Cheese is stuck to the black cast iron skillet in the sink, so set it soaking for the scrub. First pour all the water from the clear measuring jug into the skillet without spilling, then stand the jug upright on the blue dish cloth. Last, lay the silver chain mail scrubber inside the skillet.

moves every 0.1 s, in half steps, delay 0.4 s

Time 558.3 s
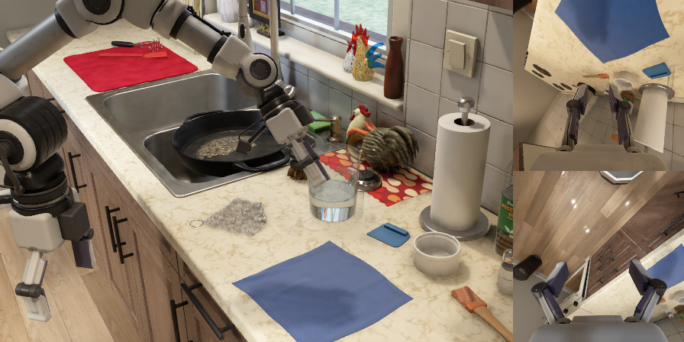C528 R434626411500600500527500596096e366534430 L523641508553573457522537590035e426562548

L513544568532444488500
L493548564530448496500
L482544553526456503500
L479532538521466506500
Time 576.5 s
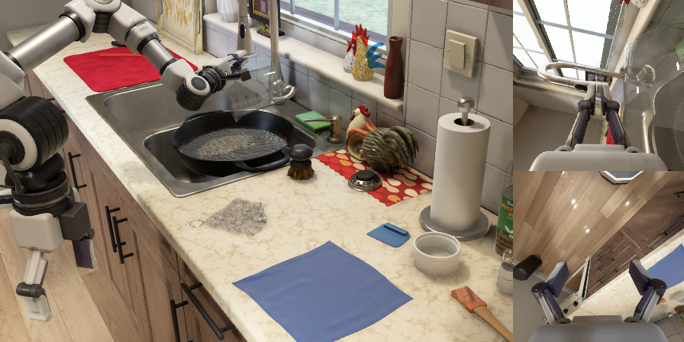C528 R434626411500600500527500596096e366535429 L481631660551489585518598502008e396589641

hold
hold
hold
hold
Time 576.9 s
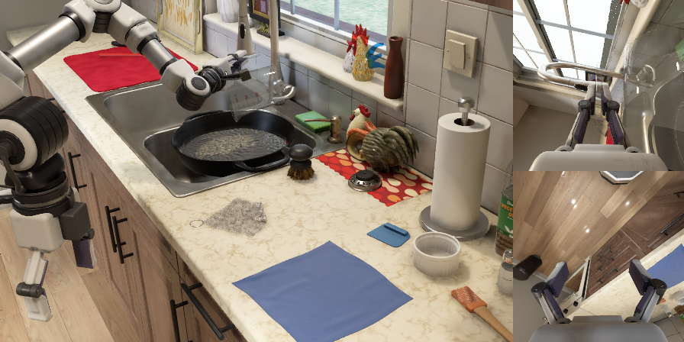C528 R434626411500600500527500596096e366535429 L481631660551489585518598502008e396589641

hold
hold
hold
hold
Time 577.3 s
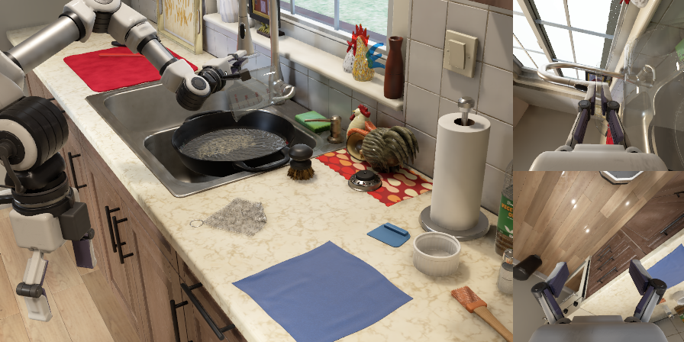C528 R434626411500600500527500596096e366535429 L481631660551489585518598502008e396589641

hold
hold
hold
hold
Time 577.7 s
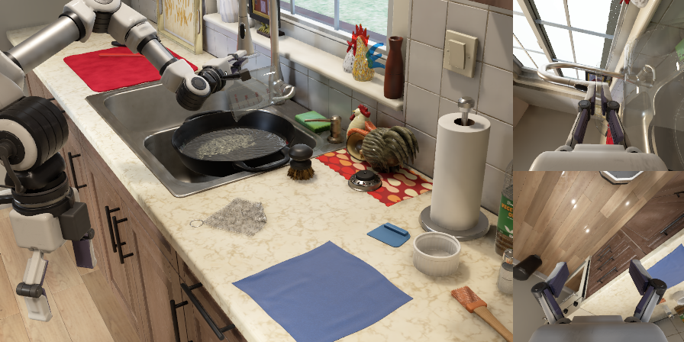C528 R434626411500600500527500596096e366535429 L481631660551489585518598502008e396589641

hold
L507492498499502504500
L518486494499502512500
L536480489500504525500
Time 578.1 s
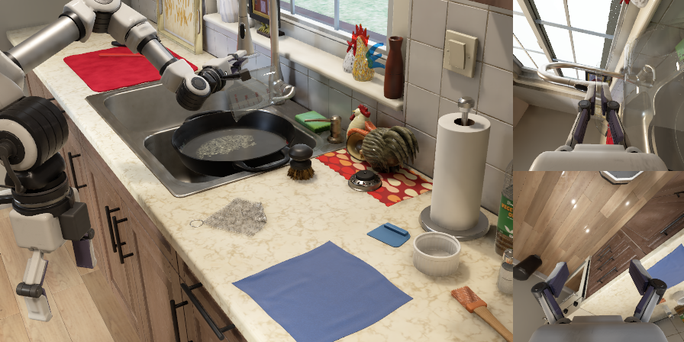C528 R434626411500600500527500596096e366535429 L481631660551489585518598502008e396589641

L554478485499506535500
L570478479498508545500
L578478473496512553500
L578484463498514555500
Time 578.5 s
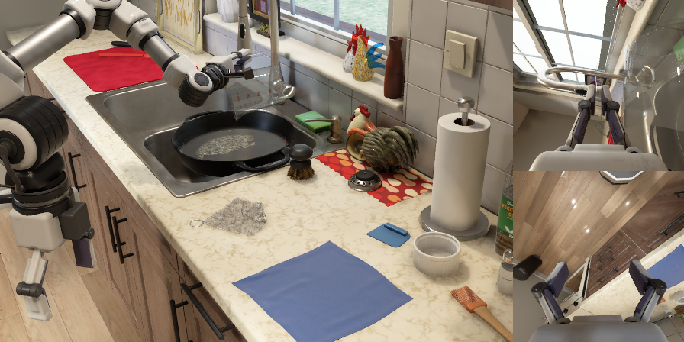C528 R434626411500600500527500596096e366535429 L485630660553493585511599501008e397587640

L571488451501516552500
L563494434502520548500
L554496423504524540500
L545496411505530535500
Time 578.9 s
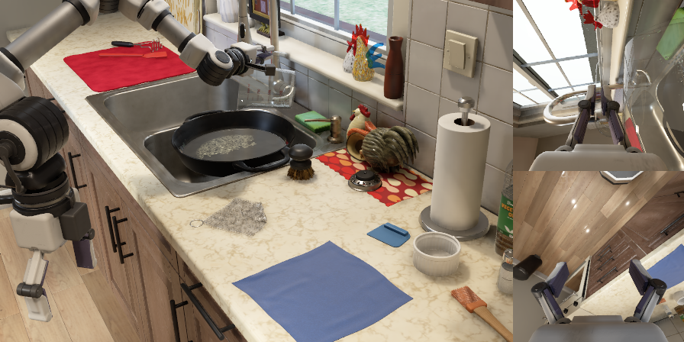C528 R434626411500600500527500596096e366535429 L501626656557514581475597501008e406574627

L537496400506532531500
L530496394507532529500
L526498389507534527500
L520500385510536525500
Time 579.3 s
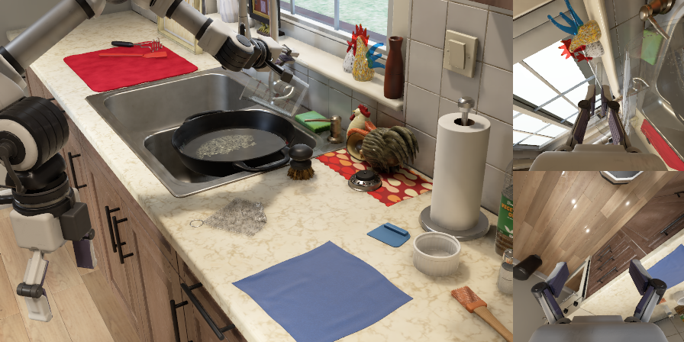C528 R434626411500600500527500596096e366534430 L515626641561531573445583510008e415566611

L515500384514536526500
L508500384516536527500
L504502385516536525500
L498504385516536525500
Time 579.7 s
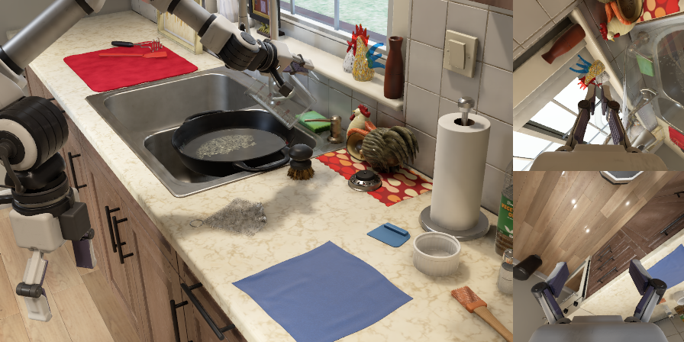C528 R434626411500600500527500596096e366534430 L521626621568540561434570527008e419560597

L492504384520538524500
L486504382523540523500
L479506387523540523500
L474508389522540518500
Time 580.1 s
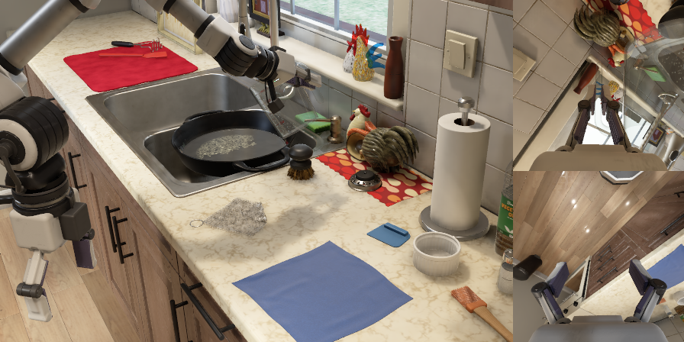C528 R434626411500600500527500596096e366534430 L524627592574549546433551554008e420555582

L469510390521542516500
L466512394520544512500
L465514399514544508500
L465518406511544507500
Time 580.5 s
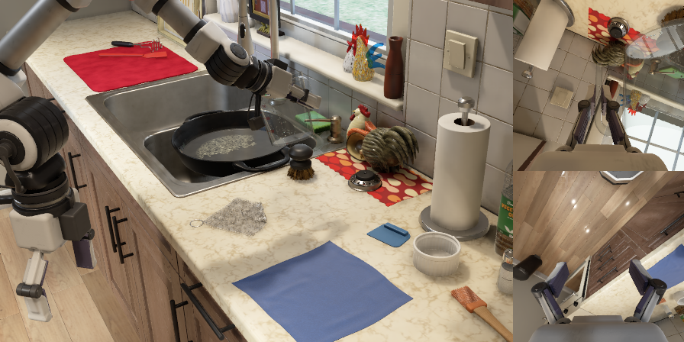C528 R434626411500600500527500596096e366534430 L521629567577555533446529579008e419550567

L467518416509542505500
L466516427508538502500
L468516435508536502500
L470514442508534502500
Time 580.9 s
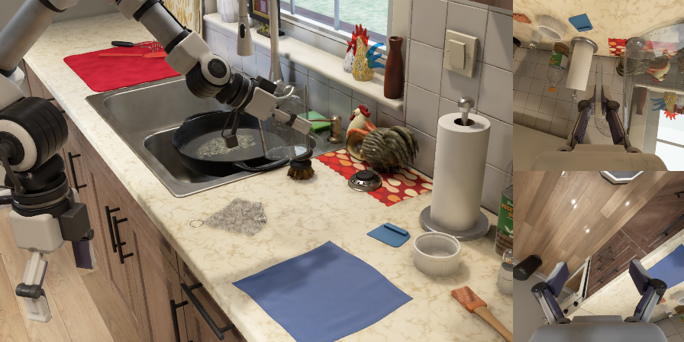C528 R434626411500600500527500596096e366534430 L515632544581557515472514595008e415547553

L471514445506534500500
L471512447506534500500
L470514449506536500500
L472514451507536498500
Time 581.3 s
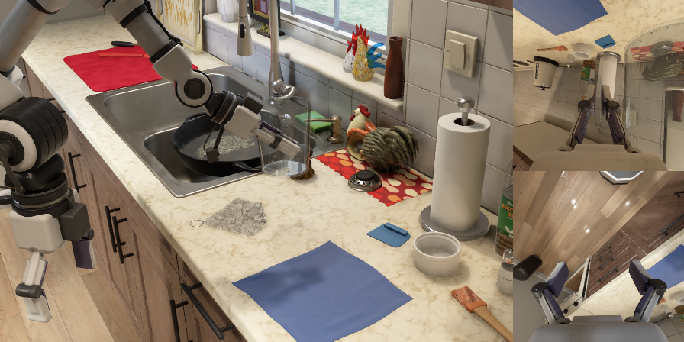C528 R434626411500600500527500596096e366534430 L508636528581558496500507600008e412546545

L473516453507538498500
L473518455506540500500
L472520457504540499500
L474522458502540499500
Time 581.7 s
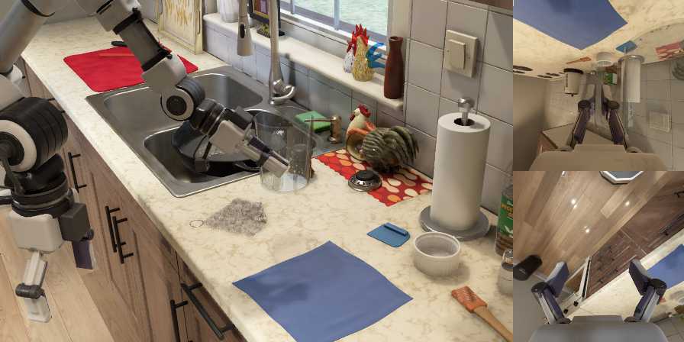C528 R434626411500600500527500596096e366534430 L502640516578558479525502597008e411546541

L476522458501542498500
L477524461500544500500
L478528465500546500500
L484528469498546499500
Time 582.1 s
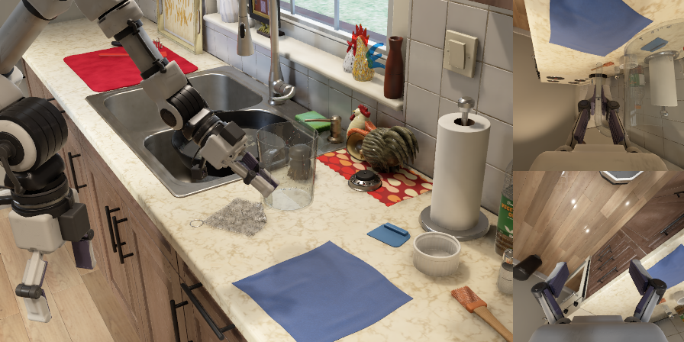C528 R434626411500600500527500596096e366534430 L497644506570559460551497586008e413548540

L487528472498546499500
L490528475500548500500
L496530478500548500500
L501532482500546500500
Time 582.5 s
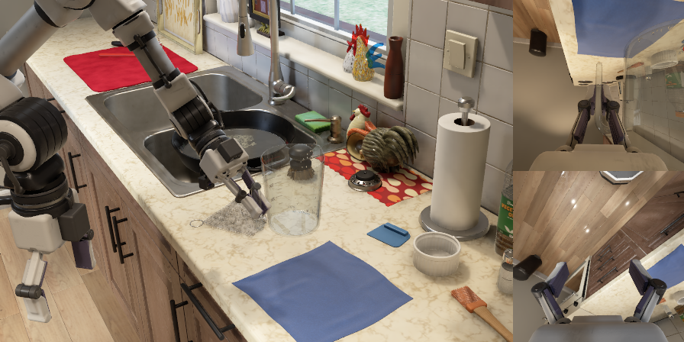C528 R434626411500600500527500596096e366534430 L493650498556559442574496568008e418553542

L505536483500544500500
L510538486498540499500
L511538490498534499500
L507534496501524498500
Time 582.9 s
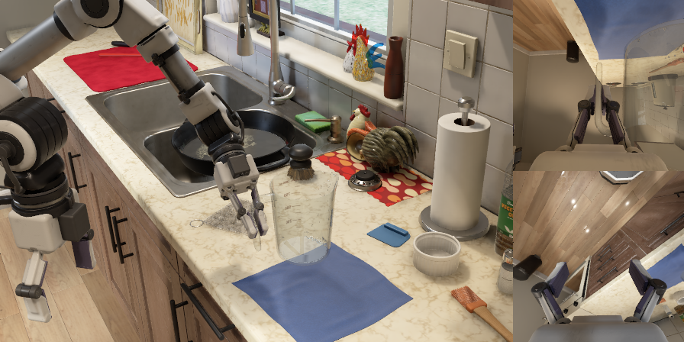C528 R434626411500600500527500596096e366534430 L492656492532559426592497538008e426563546

L505528497501516498500
L502518499501508498500
L500512500501504498500
L498506499
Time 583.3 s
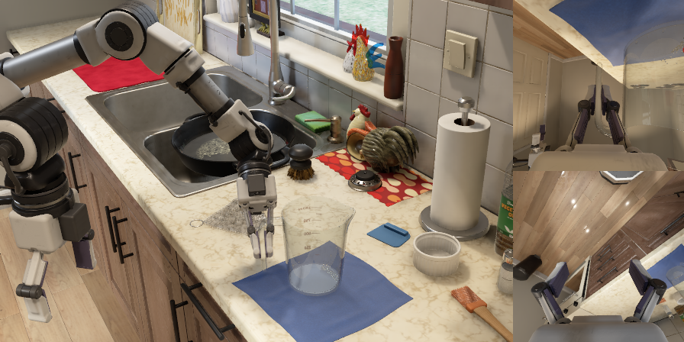C528 R434626411500600500527500596096e366534430 L495666488506559419600498506008e434578546

L498502499
hold
hold
L498500501499500502525
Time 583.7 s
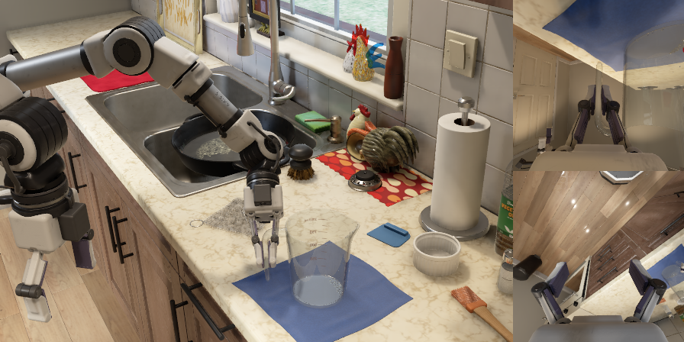C528 R434626411500600500527500596096e366534430 L496671488501559419600497499008e437586545

hold
hold
hold
hold
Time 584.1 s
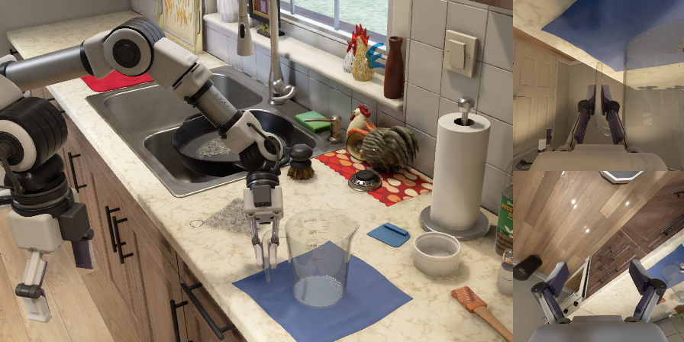C528 R434626411500600500527500596096e366534430 L496671488501559419600497500008e437586545

hold
L497496503
L496492507
L498486516
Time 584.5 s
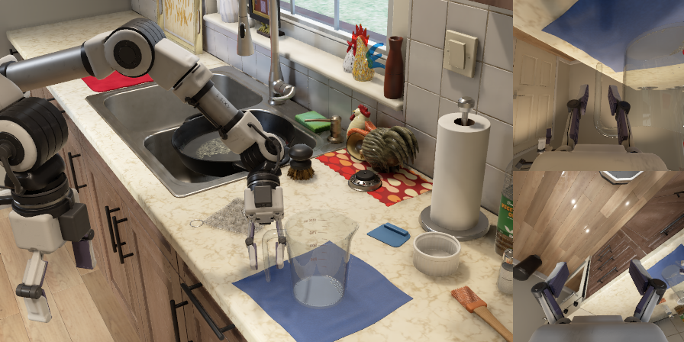C528 R434626411500600500527500596096e366534430 L496671488501559419600498499033e437586545

L497478526
L498474539499496496500
L499474549500490492500
L500478556502482486500
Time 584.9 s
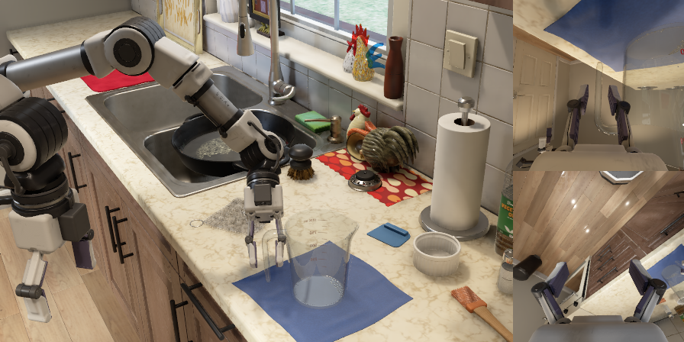C528 R434626411500600500527500596096e366534430 L496670489501559419600498500033e437586546

L500484560507472481500
L498496568518468478503
L492506575531466475500
L489514580546468477510
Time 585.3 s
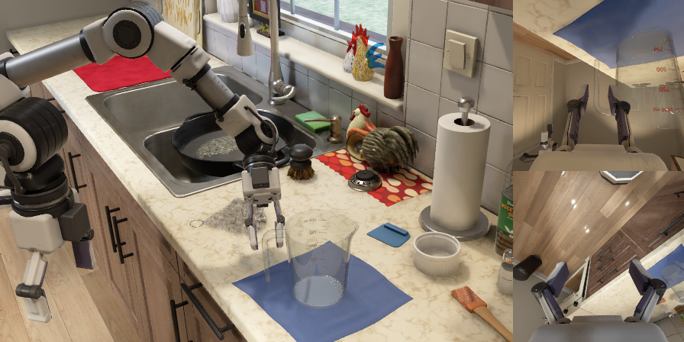C528 R434626411500600500527500596096e366534430 L496665498508559419600493505033e436580552

L486518583557474482500
L484516576558482491512
L483512562550488499500
L488510553543492501500
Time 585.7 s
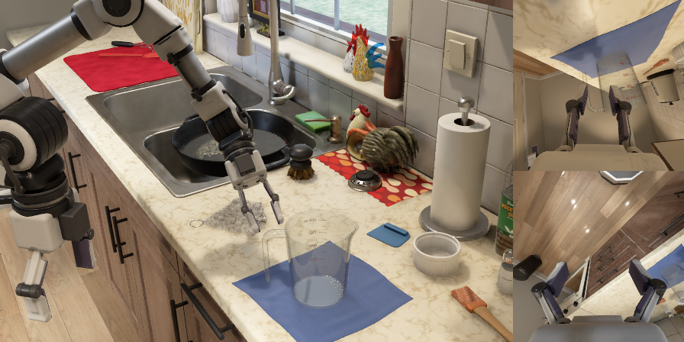C528 R434626411500600500527500596096e366534430 L496665513537566435593473526040e431567561

L490510553542492505512
L485510564546492512500
L479512579548492521513
L476514583539492533500
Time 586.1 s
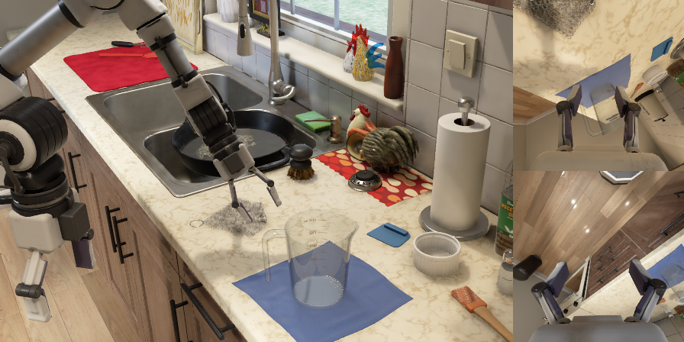C528 R434626411500600500527500596096e366534430 L494668529547582469588458523056e425559560

L474516580525492544508
L477518564511494544500
L478522550497494541500
L484528535492496531500
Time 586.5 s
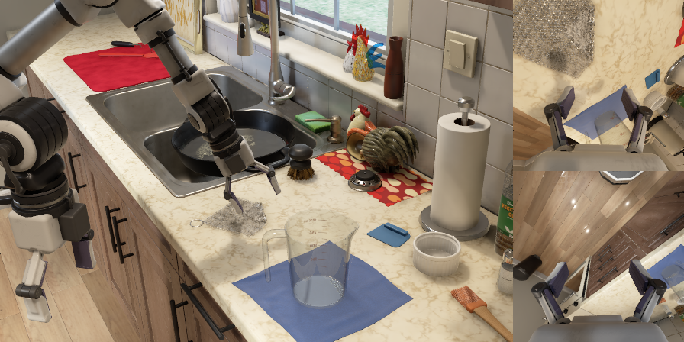C528 R434626411500600500527500596096e366534430 L491671544538593499592463514079e424557558

L490534522490498520500
L493536511493498511500
L495534503497498503503
L498526501
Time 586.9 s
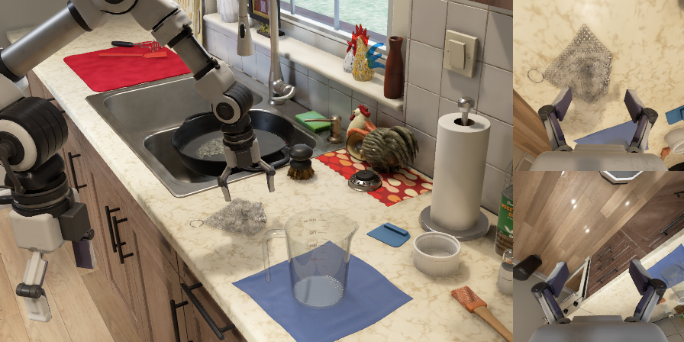C528 R434626411500600500527500596096e366534430 L486676558507600504598492517086e428563567

L498514499
L496504499
hold
L498498499
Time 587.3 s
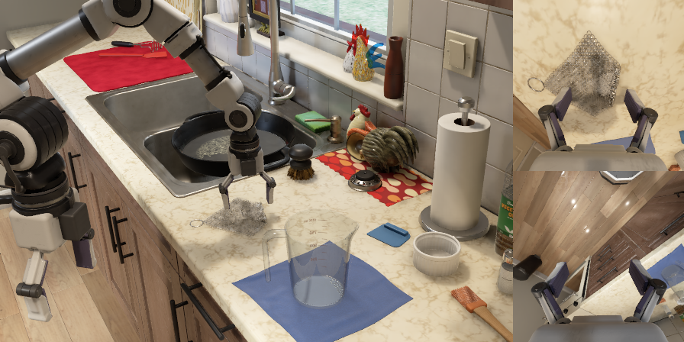C528 R434626411500600500527500596096e366534430 L485684560500600500598501518088e432570570

hold
hold
hold
hold
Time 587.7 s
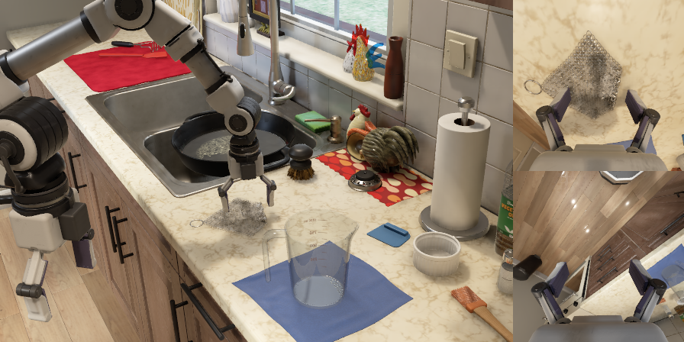C528 R434626411500600500527500596096e366534430 L485685560500600500598500518089e433572570

hold
L501498498
hold
hold
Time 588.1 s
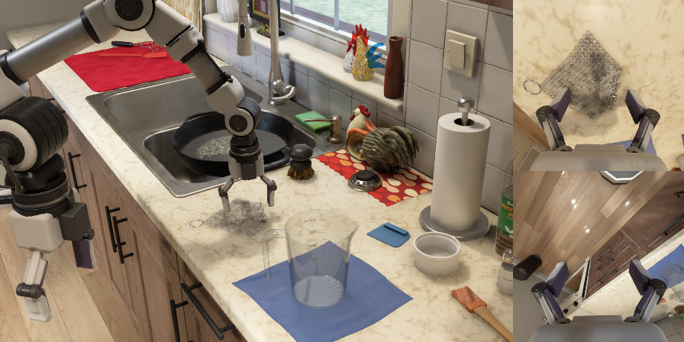C528 R434626411500600500527500596096e366534430 L485685560500600500598500518089e433572570

hold
L498500499
L500504500
L500508500
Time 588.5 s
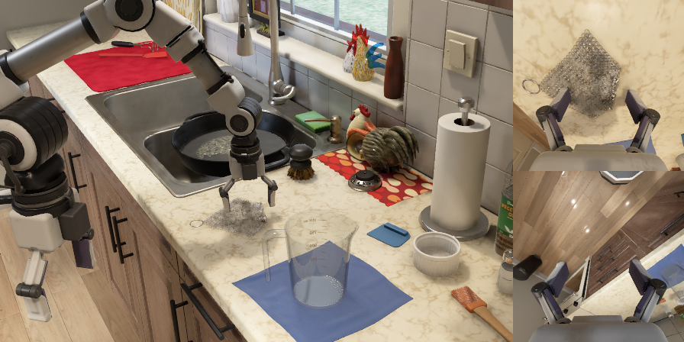C528 R434626411500600500527500596096e366534430 L486685560500600500598500518089e433572570

L500510500
L500510500
L500508500
L498508499
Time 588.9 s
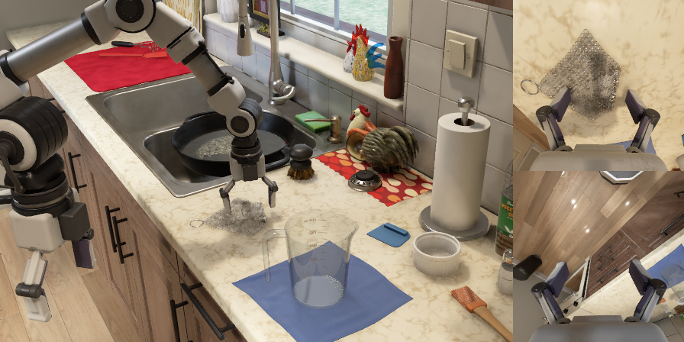C528 R434626411500600500527500596096e366534430 L486686560500600500598500518089e433573569

L496508501
L496510501
L496510499
L498498499
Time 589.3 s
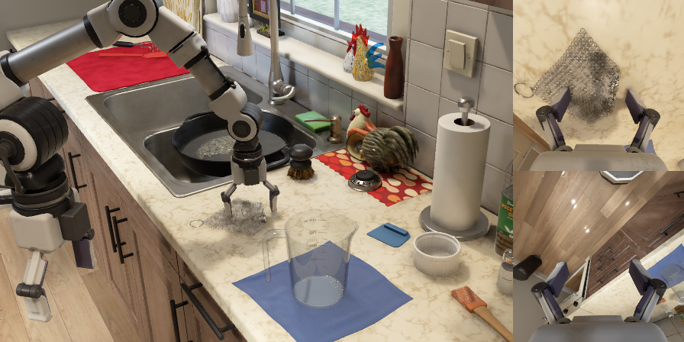C528 R434626411500600500527500596096e366534430 L487689560500600500598500518089e434575569

hold
hold
hold
hold
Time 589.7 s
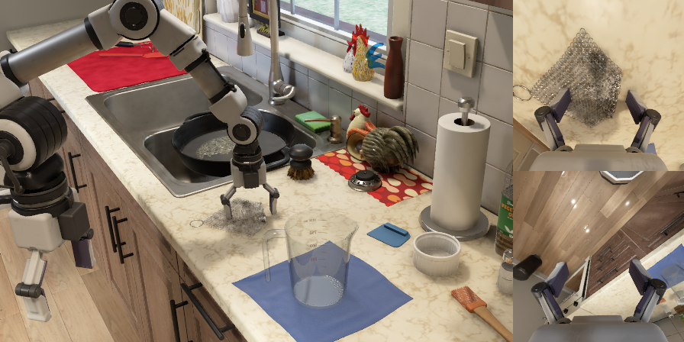C528 R434626411500600500527500596096e366534430 L486690560499600500598501518089e435576569

hold
hold
L496500499
L496502499500502500487
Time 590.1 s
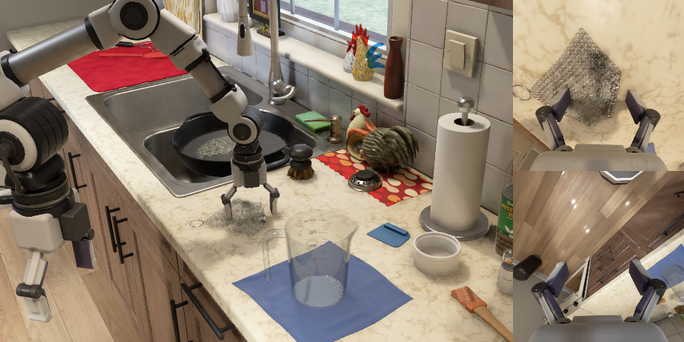C528 R434626411500600500527500596096e366534430 L487690560500600500598500518089e435576569

L498500499
L498496499501504498474
L500500500
L501504502501502498484
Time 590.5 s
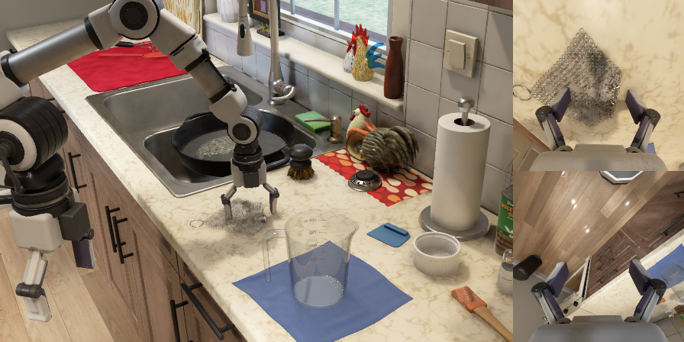C528 R434626411500600500527500596096e366534430 L486690560500600500598500518089e435576569

L501504502501502498500
L502506501501504498490
L500506500501502498490
L498504501501498498490
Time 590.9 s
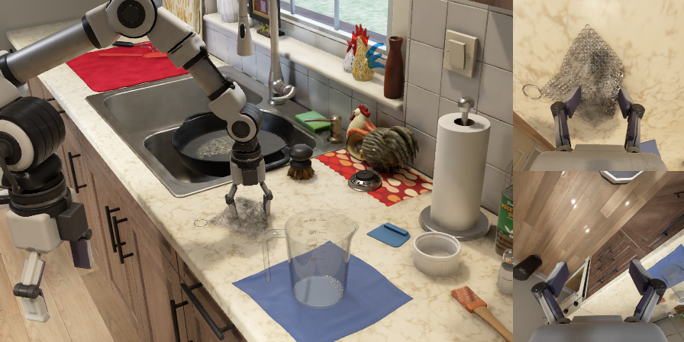C528 R434626411500600500527500596096e366534430 L486689559499600500599501516061e435575569

L498504501501498498490
L498504501501498498490
L499506502501496498490
L500506500501496498490
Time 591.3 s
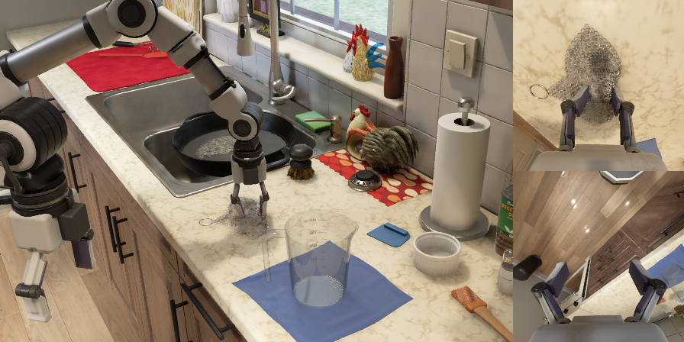C528 R434626411500600500527500596096e366535430 L486688560499600500599501514039e435575569

L500506500501498498490
L498508501500498500490
L498508501500498500490
L496508501500498500492
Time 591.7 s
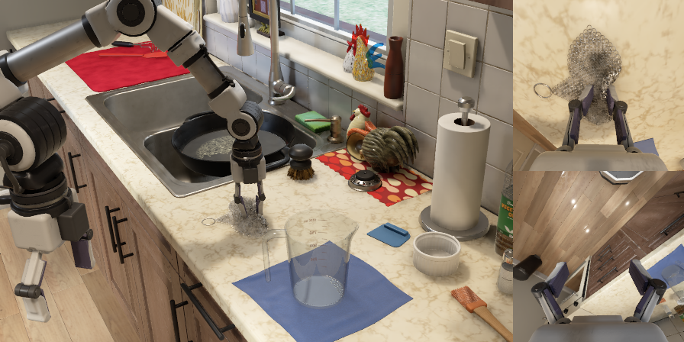C528 R434626411500600500527500596096e366535430 L486688560500600500599500516027e434575569

L496508501500500500494
L496508501500500500494
L494508500500500500494
L498498499500500500495
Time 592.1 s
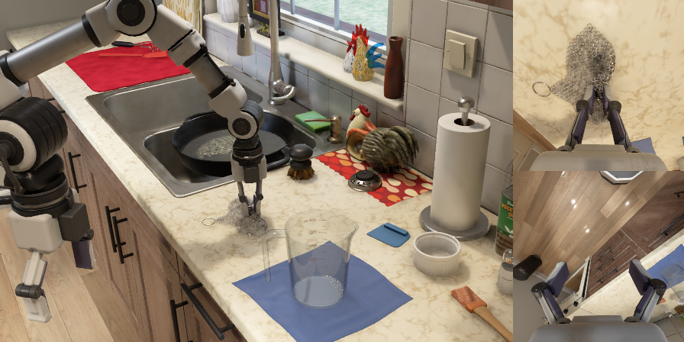C528 R434626411500600500527500596096e366535430 L487687560500600500598500518011e434574569

hold
L496498501
L494484500499500498500
L495468503
